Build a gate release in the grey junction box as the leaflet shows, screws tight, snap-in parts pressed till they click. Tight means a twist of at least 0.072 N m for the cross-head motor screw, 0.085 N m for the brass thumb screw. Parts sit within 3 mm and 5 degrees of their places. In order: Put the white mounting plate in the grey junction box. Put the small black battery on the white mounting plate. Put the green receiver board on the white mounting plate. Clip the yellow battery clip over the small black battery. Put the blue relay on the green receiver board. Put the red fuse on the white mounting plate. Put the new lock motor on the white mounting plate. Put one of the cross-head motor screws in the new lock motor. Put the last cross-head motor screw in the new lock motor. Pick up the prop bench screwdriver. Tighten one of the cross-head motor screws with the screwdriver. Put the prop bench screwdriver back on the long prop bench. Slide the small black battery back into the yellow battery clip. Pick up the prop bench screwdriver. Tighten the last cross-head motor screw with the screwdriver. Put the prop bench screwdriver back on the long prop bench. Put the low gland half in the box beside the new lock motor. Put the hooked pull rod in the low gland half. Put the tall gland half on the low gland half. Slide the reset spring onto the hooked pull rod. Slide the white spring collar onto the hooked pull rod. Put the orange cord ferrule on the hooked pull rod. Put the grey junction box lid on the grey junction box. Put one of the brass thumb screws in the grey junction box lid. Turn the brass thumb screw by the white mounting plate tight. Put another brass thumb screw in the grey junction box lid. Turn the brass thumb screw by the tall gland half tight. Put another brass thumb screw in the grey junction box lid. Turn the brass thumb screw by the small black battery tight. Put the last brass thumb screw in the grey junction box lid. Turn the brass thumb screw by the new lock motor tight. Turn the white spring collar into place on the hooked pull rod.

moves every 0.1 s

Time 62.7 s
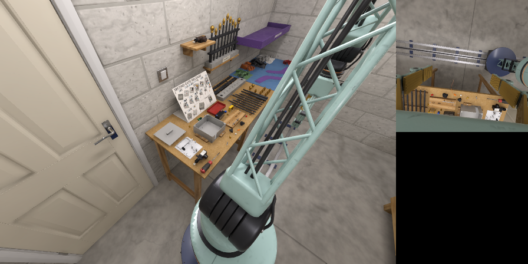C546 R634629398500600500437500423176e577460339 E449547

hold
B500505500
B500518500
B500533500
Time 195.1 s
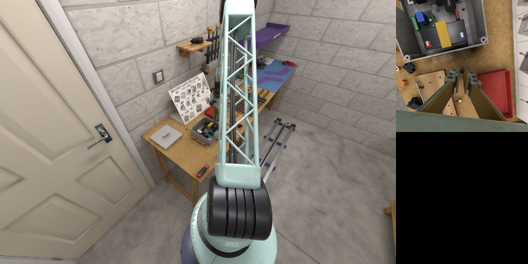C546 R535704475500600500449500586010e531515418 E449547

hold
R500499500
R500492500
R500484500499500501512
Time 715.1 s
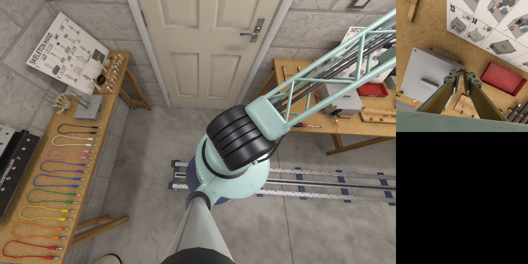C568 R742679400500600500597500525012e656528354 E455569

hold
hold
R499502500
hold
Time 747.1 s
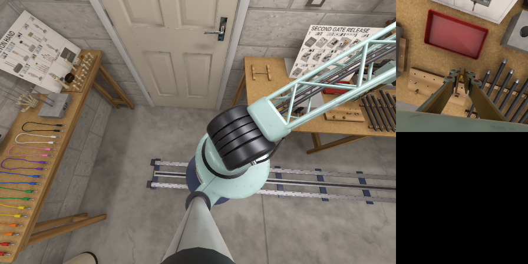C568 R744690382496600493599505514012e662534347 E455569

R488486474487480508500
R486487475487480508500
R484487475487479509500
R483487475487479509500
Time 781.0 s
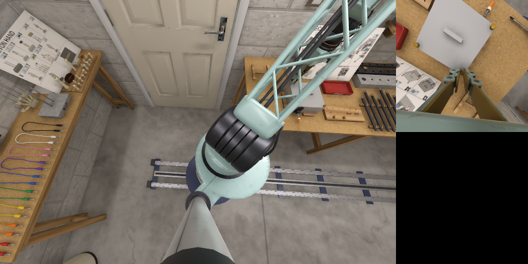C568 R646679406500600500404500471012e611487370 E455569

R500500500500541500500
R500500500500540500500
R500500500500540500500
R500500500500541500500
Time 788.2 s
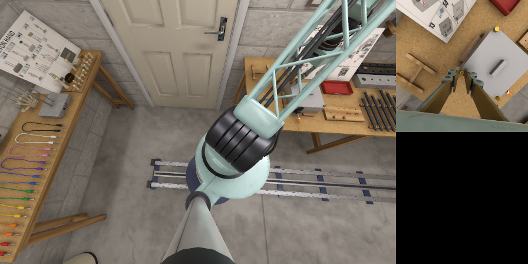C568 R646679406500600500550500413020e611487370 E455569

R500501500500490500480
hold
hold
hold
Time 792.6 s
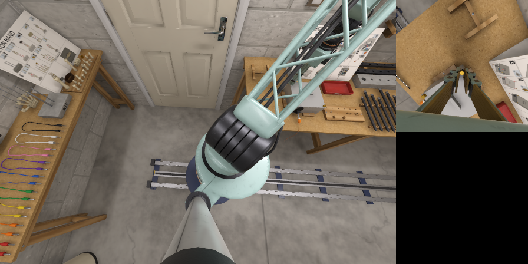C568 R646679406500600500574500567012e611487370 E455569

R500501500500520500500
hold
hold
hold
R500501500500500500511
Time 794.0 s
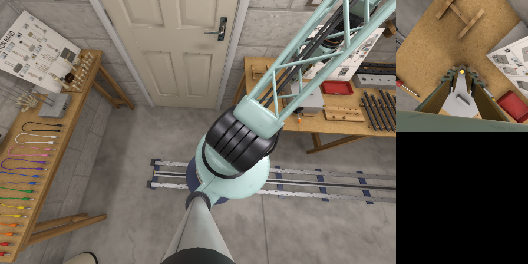C568 R646674405500600500585500553023e609484368 E455569

R501473486499493501500
R501480480497482502500
R501488479495474503500
R500492480494471504500
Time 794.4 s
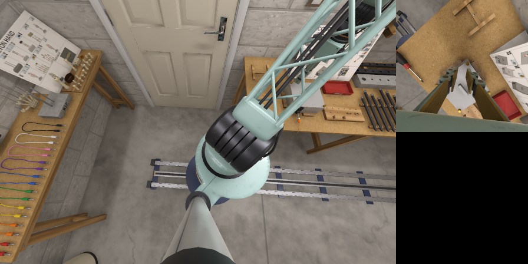C568 R646665398499600497570503571028e606477360 E455569

R501494481494471504500
R502496481494471503500
R501497480494471503500
R500498479493471503500
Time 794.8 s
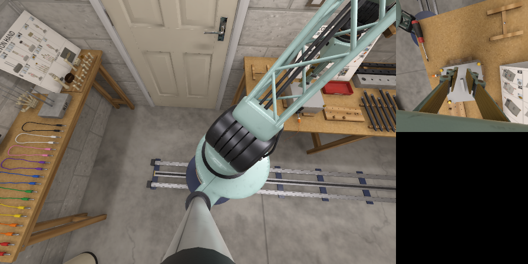C568 R646663389497599489533511594028e606476358 E455569

R501499478493471502500
R501500478494472502500
R501501478494471503500
R501502478494471503500
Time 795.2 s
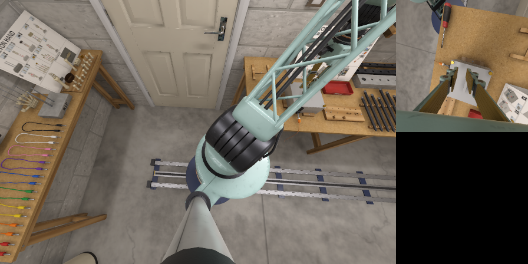C568 R647662379500598481489519598028e606475358 E455569

R501503478494471502500
R501504477494472502500
R501506478493472502500
R501507478493471502500
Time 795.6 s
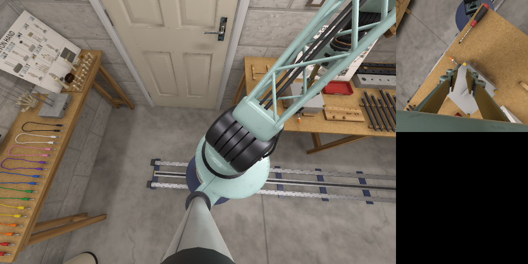C568 R647664369505596474448525582028e606475357 E455569

R501508480494471502500
R501509480494472502500
R501510480494472502500
R501511482494471502500
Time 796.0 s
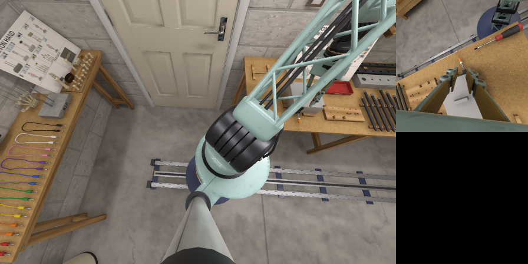C568 R648668360514595471418527550028e607476358 E455569

R501514482495472502500
R501517483495474502500
R501521483496478502500
R501530483497487501500
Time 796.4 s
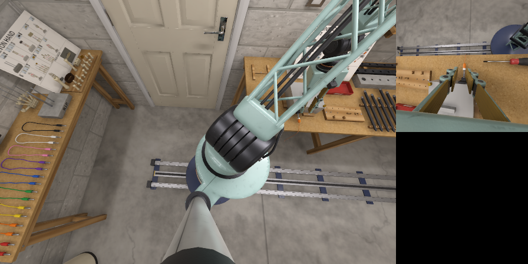C568 R649675353521594472404525512028e612481360 E455569

R501535485499495500500
R500530492
R499518497
R499507499500500499500
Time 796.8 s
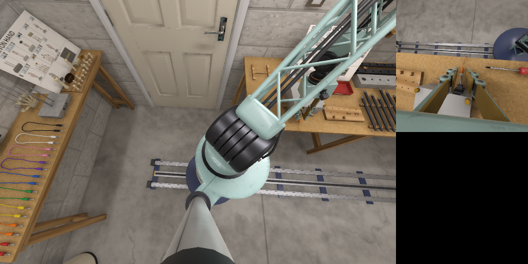C568 R649688348522593472404525508028e621491364 E455569

R500502500
hold
hold
R501503499
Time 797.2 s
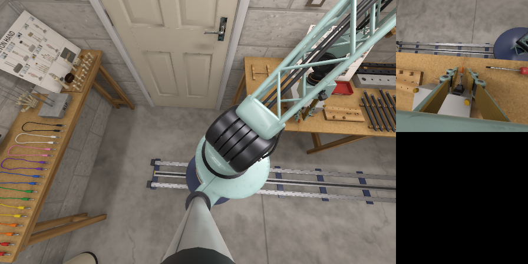C568 R649688348523593472404526508028e621492365 E455569

R501506497
R502508497
R502508497
R502508498
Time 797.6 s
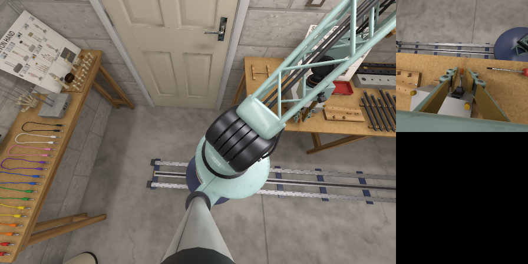C568 R649692347523593472404526508028e624495365 E455569

R502507498
R501504499
hold
hold
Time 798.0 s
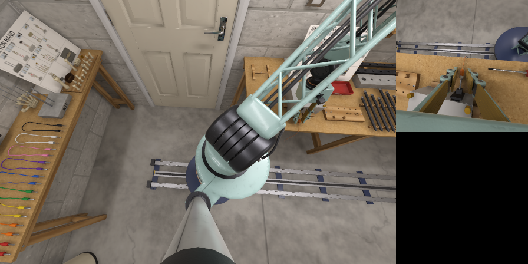C568 R650694347523593472404526508028e625497366 E455569

hold
R500500500500500500472
hold
hold
hold
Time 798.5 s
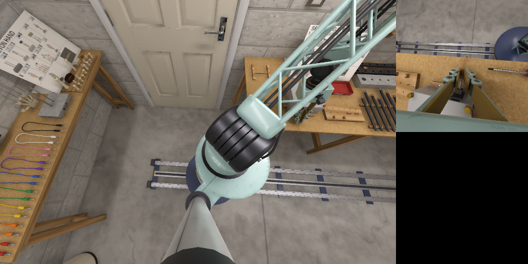C568 R650694347523593472404526508013e625497366 E455569

hold
hold
hold
hold
R499500499499500496500
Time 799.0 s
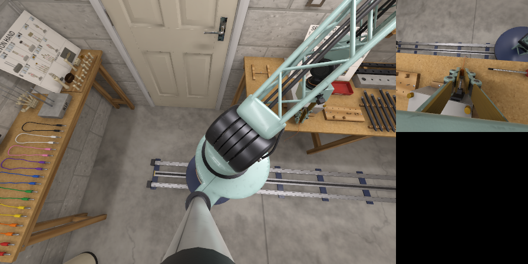C568 R650694347523593472404526508012e625497366 E455569

R499500500499500492500
R499500501499500490500
R499501501499501489500
R498502501499501489500
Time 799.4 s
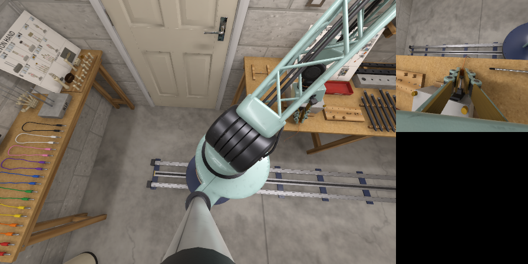C568 R649694347536589471409540509012e622500373 E455569

R498501501499500488500
R498500500499501488500
R499501501499501488500
R499501500498501489500
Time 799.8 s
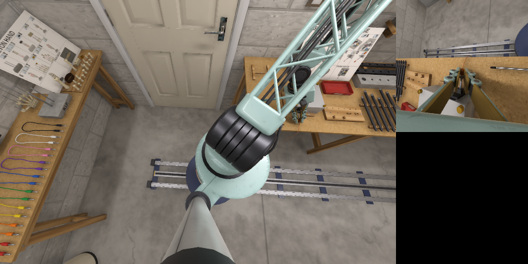C568 R649694347550581470417554509012e618507383 E455569

R499501500498500491500
hold
hold
hold
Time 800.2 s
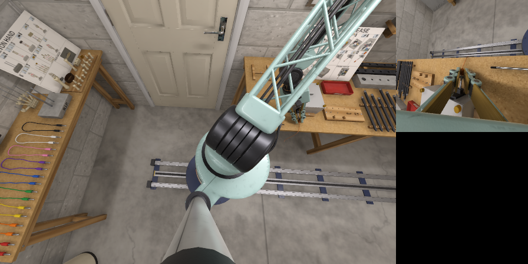C568 R649694347555578469420560508012e616512390 E455569

R499500500500500500500
R500500500500500500510
hold
hold
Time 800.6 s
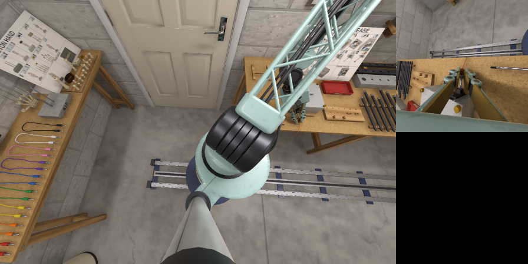C568 R649694347555578469420560508015e616512390 E455569

hold
hold
hold
R499499501
R496496502
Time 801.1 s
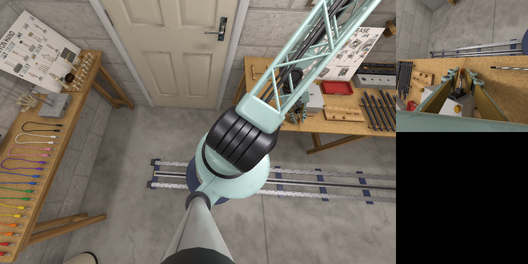C568 R648694347555578469420560508022e616512390 E455569

R493492503
R492489504
R493490504
R496494503
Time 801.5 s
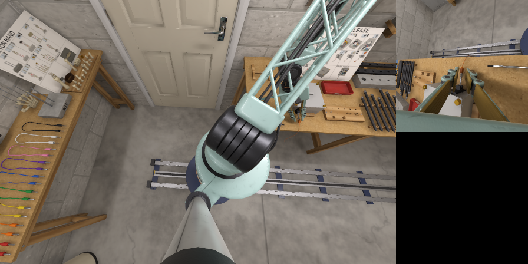C568 R645690349555578469420560508022e611508390 E455569

hold
hold
hold
R504505498500500499500
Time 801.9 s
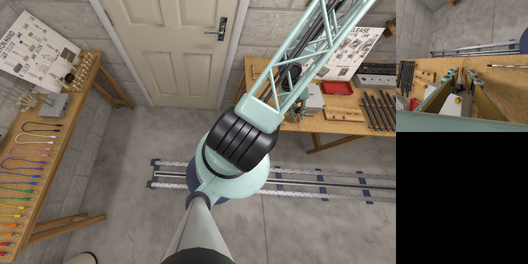C568 R645689349555578469420560508022e611507390 E455569

R507510496
R508511495
R507509496500500499500
R504506498
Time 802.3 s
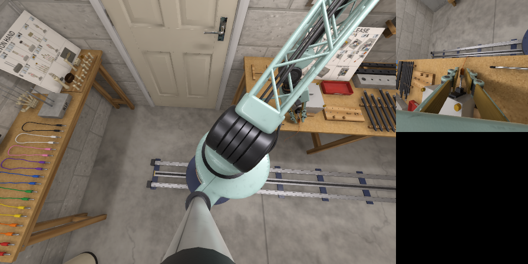C568 R648694347555577469421560509022e615512391 E455569

hold
hold
hold
R500500500
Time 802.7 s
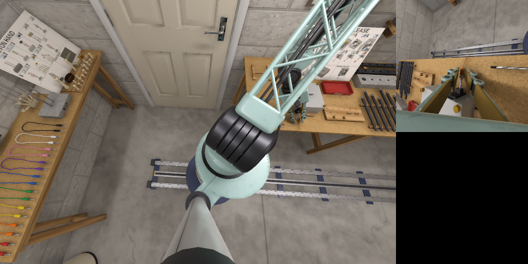C568 R649694347556577469421561508022e616513391 E455569

R500500500500500500478
R500500500
hold
hold
